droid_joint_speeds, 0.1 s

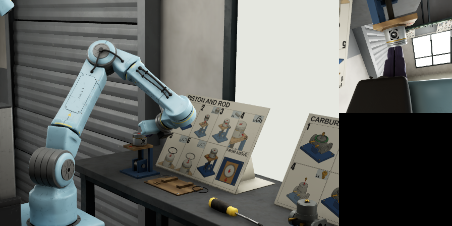R joints 155 -36 109 119 4 144 -37, 425 -19 156, 0 85 -52, -100 1 3, 0. Torso joints 442. Camera -719 -1497 563, 63 76 -18, 77 -64 1

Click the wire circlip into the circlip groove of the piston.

[0.34, -0.20, 0.48, 0.17, -0.16, 0.44, -0.57, 1.00, 0.009]
